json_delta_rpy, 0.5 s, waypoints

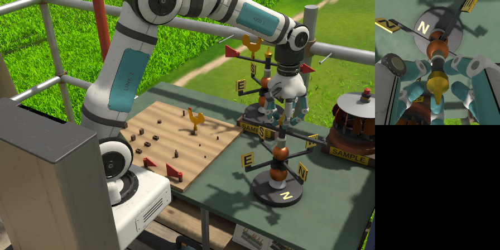R 537 -244 270, 0 0 -100, 86 52 0, 36, tips 0 -26 147, 25 -8 147, 16 21 147, -15 21 147, -25 -8 147. Base. Camera -421 -590 901, 68 49 -54, 56 -83 -5

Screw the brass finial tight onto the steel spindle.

{"arm": {"position": {"x": 0.2, "y": 0.7, "z": -0.4}, "rotation": {"roll": 0.2, "pitch": 0.1, "yaw": 56.7}, "thumb": {"thumb_x": 0.0, "thumb_y": -0.1, "thumb_z": 0.5}, "index": {"index_x": -0.1, "index_y": 0.1, "index_z": 0.0}, "middle": {"middle_x": 0.1, "middle_y": -0.1, "middle_z": 0.6}, "ring": {"ring_x": -0.1, "ring_y": 0.8, "ring_z": 0.6}, "little": {"little_x": -0.7, "little_y": -0.3, "little_z": 0.2}}, "base": {"forward": 0.3, "left": 0.8, "turn_left": 0.0}}
